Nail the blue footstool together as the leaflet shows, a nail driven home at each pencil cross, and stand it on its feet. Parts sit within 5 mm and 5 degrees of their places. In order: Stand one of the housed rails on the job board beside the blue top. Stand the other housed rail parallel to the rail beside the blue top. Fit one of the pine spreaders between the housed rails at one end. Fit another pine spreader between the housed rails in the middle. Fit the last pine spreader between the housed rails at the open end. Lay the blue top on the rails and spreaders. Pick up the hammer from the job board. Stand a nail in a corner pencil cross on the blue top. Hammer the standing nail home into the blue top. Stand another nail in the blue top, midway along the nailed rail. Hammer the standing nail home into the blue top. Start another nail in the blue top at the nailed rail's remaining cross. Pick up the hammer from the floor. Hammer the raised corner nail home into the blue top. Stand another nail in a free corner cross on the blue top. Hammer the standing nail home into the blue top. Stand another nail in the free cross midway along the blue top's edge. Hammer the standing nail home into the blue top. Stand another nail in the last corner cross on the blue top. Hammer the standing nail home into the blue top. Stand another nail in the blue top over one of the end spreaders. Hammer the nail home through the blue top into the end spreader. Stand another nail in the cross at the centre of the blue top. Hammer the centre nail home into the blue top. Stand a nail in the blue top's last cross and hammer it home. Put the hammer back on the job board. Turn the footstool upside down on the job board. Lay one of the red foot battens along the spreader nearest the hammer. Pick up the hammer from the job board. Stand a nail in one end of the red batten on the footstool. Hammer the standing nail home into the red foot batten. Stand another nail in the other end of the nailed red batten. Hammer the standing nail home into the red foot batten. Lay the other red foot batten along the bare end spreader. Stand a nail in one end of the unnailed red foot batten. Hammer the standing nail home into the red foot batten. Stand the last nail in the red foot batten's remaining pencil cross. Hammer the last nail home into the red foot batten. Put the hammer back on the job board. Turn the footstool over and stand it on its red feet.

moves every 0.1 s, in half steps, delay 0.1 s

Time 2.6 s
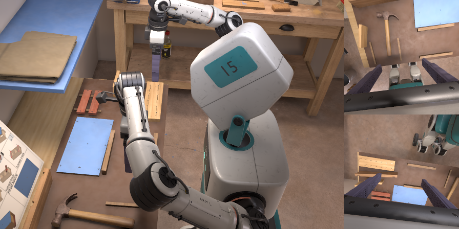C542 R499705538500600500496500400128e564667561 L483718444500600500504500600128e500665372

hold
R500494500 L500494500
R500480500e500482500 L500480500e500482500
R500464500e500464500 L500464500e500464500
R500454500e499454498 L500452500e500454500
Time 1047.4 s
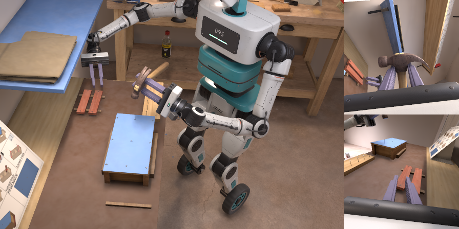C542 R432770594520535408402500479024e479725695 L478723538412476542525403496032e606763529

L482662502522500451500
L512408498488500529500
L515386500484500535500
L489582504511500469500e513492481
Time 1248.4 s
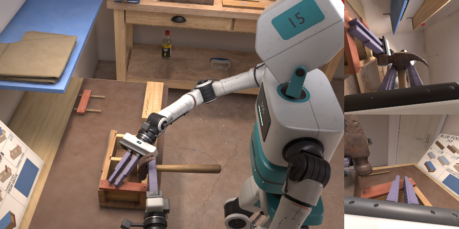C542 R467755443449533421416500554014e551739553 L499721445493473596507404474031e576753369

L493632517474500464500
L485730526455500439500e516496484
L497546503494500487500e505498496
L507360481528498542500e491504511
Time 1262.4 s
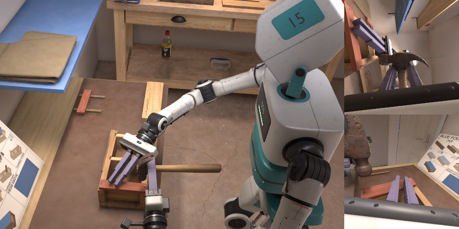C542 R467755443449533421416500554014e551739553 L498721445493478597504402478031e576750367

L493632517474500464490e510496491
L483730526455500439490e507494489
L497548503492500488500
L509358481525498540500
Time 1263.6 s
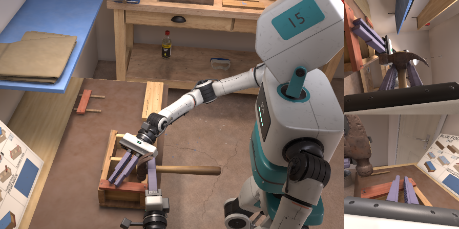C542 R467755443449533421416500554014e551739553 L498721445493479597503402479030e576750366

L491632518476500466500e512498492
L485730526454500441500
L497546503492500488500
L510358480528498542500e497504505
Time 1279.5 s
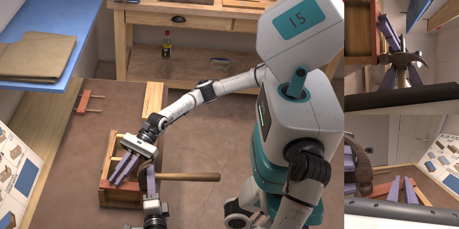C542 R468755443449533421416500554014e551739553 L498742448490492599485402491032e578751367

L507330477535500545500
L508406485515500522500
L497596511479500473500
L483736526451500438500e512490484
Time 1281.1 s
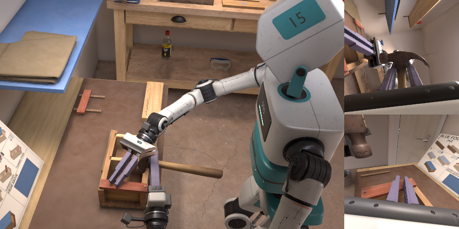C542 R467755443449533421416500554014e551739553 L498730447491484598496401484030e577751367

L494598508481500474500e506498494
L507368481525498538500e494498502
L510328478533500546500
L509406489514500523500
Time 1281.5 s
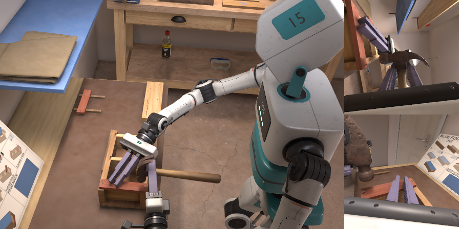C542 R467755443449533421416500554014e551739553 L498723446492476597504403477030e577752368

L496596514477500474500
L483736526452500435500
L494596508483500474500e505498494
L507368483525498538500e494500502
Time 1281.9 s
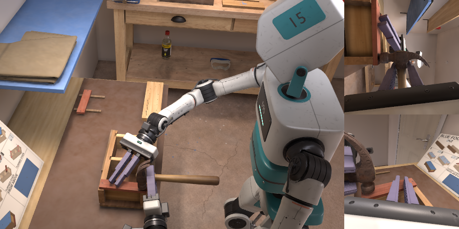C542 R467755443449533421416500554014e551739553 L498742448490492599485402490030e578751367

L508328479533500546500
L507406487
L495596512479500473500
L483736526450500436500e512490484
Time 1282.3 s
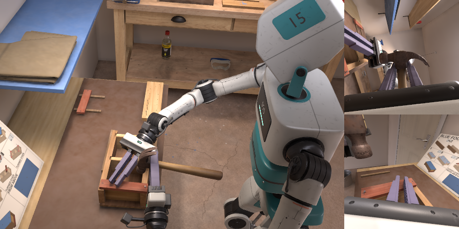C542 R467755443449533421416500554014e551739553 L498730447491484598496401484030e577752367

L495596510481500474500e506496492
L507370483523498539500e495502504
L509362481513500542500e492486488
L506470494471500513500
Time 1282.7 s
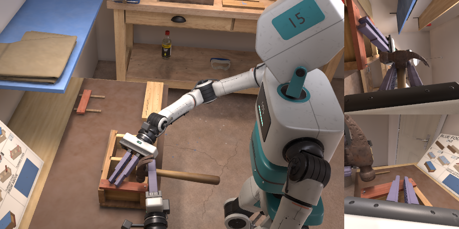C542 R466755443449533421416500554014e551739553 L498726446492483598502401483030e577751366

L503544503463498495500
hold
L500500500498500501500
hold
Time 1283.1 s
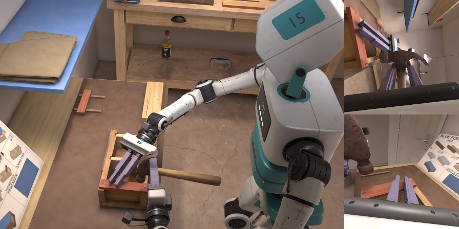C542 R467755443449533421416500554014e551739553 L499731447491500600500400500030e577746362

L500496500499500504500
L498484501498500539500
L498468501493500584500
L500464500490500608500
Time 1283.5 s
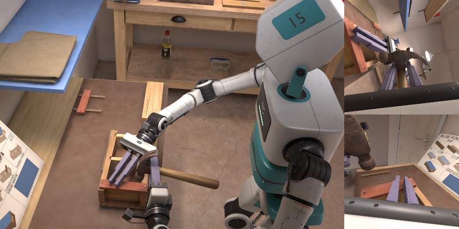C542 R467755443449533421416500554014e551739553 L499728447491500600531405503030e576748364

L500472500490500612500e490516522
L500478500490500612500e490516522
L498480501490500608500e491518526
L498486501493500571500e493512519
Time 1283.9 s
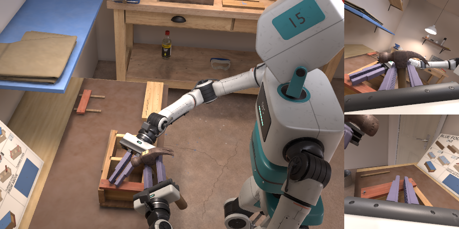C542 R467755443449533421416500554014e551739553 L499723447491500600591460509030e574751369

L500496500496500528511e498504507
L500500500500500506500
hold
hold
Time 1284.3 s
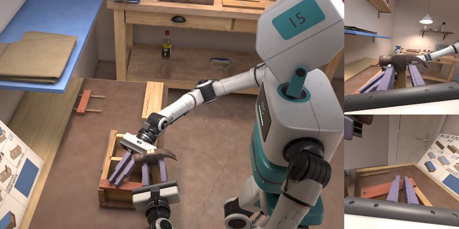C542 R467755443449533421416500554014e551739553 L499723447491501600596473509042e574752370

L500498500502500499460
L500498500502500499460
L497498499500500500460
hold
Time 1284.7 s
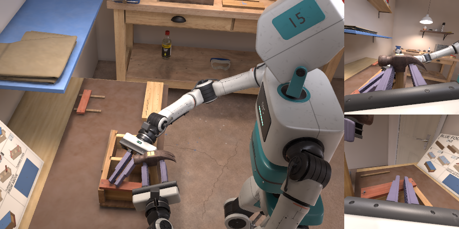C542 R467755443449533421416500554014e551739553 L499723447491500600596473509033e573752370

L500500500500498500490
L500500500502500499490
L500500500501500496490
L500504500504500461500
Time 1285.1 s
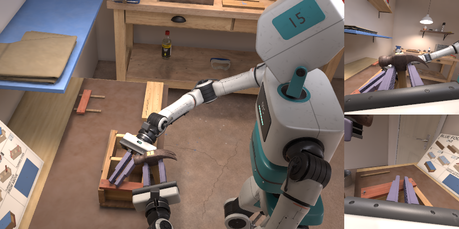C542 R467755443449533421416500554014e551739553 L499723447491500600595471509033e574752370

L500510500507500416500
L497516499510500394500e508480472
L500520500511500389500e509478470
L500528500510500388500e510480474
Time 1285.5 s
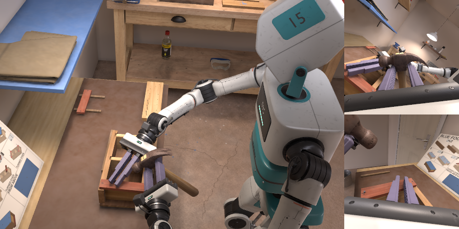C542 R467755443449533421416500554014e551739553 L499727447491500600552415505033e575748365

L500534500511500389500e510482478
L499524498508500426500
L499510498504500472500
hold
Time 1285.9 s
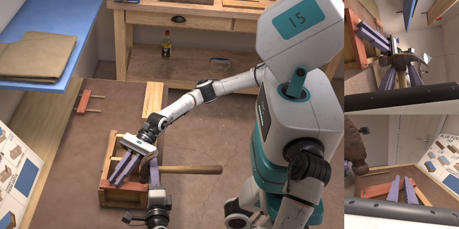C542 R467755443449533421416500554014e551739553 L499732446491500600500400499033e577746362

hold
L499452498531502511500
L498414492559504519500
L496438493544502513500
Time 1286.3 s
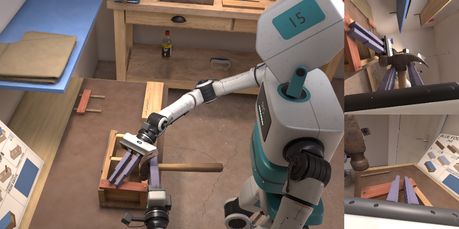C542 R467755443449533421416500554014e551739553 L499723446493478597506403478033e576752368

L496502501512500498500
L489642518473500462500
L486732528452500440500e515492481
L497548505492500488500e505496490
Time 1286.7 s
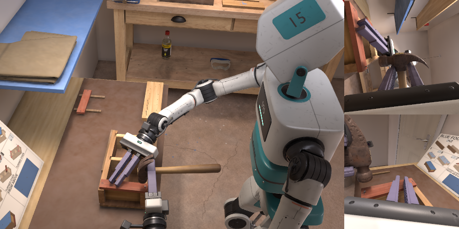C542 R467755443449533421416500554014e551739553 L497742448490487599487402485033e577753369

L509358482525498540500
L509330481537500543500
L508442491511502513500
L492634515474500464500
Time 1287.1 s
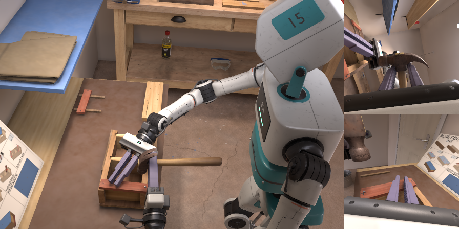C542 R467755443449533421416500554014e551739553 L499722446493473596506404474032e576753370

L483732526453500439500e514492483
L497546505492500488500e505496494
L509358482528498542500e492502509
L508332479537500543500e486506515
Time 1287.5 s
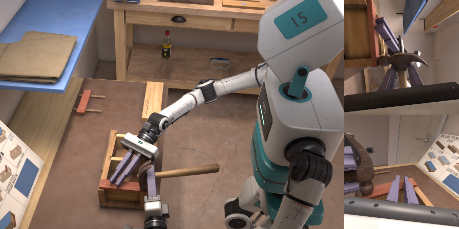C542 R467755443449533421416500554014e551739553 L497730447491478597500403478032e577754370

L508442491509502514500
L490630516475500466500
L483730526455500439500e515496487
L497548505494500487500e506500494
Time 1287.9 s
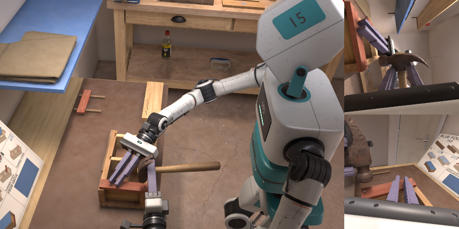C542 R467755443449533421416500554014e551739553 L497742448490487599487402486033e577753369

L511358482528498542500e492504507
L508332479535500544500e488506514
L508440491509500514500
L492632515474500464500
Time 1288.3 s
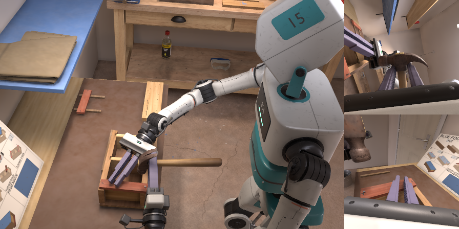C542 R467755443449533421416500554014e551739553 L499722446493474596506404474032e576753370

L483730526455500439500e512496486
L497546503494500487500e503498497
L509358482528498542500e493504511
L508332479535500545500
